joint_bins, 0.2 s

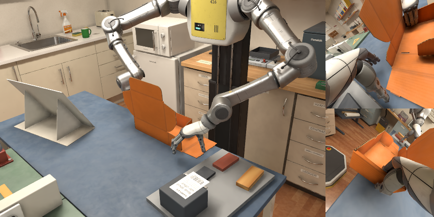R joints 62 47 -102 103 78 -23 -24, 515 -119 860, 1 -7 -100, -2 100 -7, 3, tips 17 40 133, 23 59 133, 7 59 135, -12 58 131. L joints 38 60 -73 101 57 -22 10, 588 241 888, 0 -11 -99, -68 73 -8, 104, tips 9 10 133, 25 -113 135, 6 -112 136, -11 -113 131. Torso joints 898. Base. Camera 1377 886 1592, -63 -63 -45, -68 73 -6

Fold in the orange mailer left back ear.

128 128 128 128 128 128 128 0 128 128 128 128 128 128 128 128 128 128 128 128 131 124 121 126 145 141 115 255 128 128 128 128 128 128 128 128 128 128 128 128 128 128 128 128
